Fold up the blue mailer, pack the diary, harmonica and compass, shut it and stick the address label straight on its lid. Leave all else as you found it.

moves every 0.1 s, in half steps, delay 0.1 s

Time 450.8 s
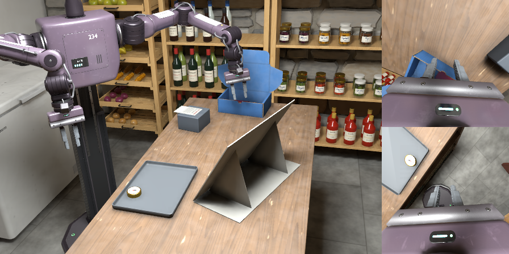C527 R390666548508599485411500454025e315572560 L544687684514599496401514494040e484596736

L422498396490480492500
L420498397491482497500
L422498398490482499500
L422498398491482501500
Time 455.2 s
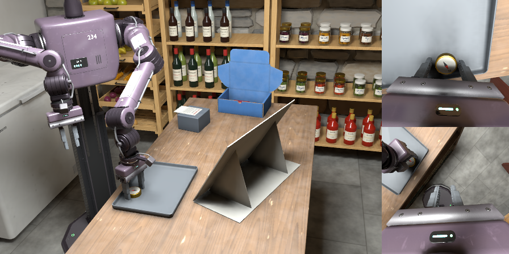C527 R390666548508599485411500454025e315572561 L437715546500600500444500417064e454612612

L501498504500500500492
hold
L501498504500500500492
hold
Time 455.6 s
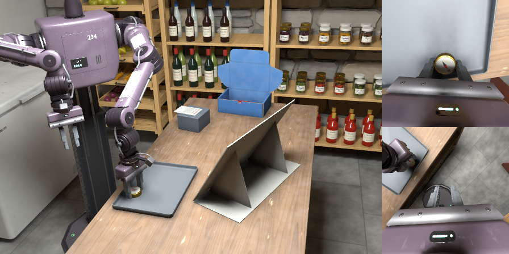C527 R390666548508599485411500454025e315572561 L437715546500600500444500417051e454612612

L501498504500500500492
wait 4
L503498508
L505500508
hold
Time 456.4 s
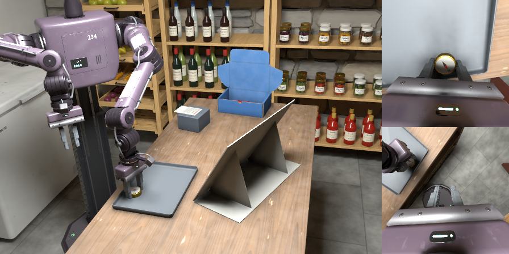C527 R390666548508599485411500454025e315572561 L437715546500600500444500417050e454612612

L502500506
hold
hold
L498448504
L496396505
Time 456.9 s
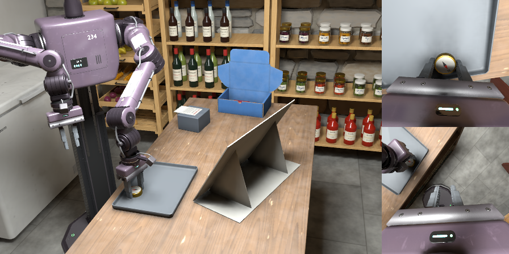C527 R390666548508599485411500454025e315572561 L438715547500600500444500417050e455612612

L507378517497502499500
L521396539496506498500
L543428565494510494500e582440549
L557460587493514493500
